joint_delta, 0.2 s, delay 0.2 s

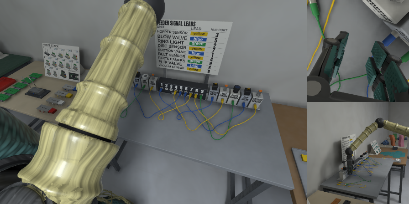R joints 113 0 40 81 -50 -51 30, 804 106 105, 0 0 -100, 42 -91 0, 42. Torso joints 753. Base. Camera 114 -407 722, 64 30 -70, 37 -93 -7

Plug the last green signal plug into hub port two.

R475459546464475472389500
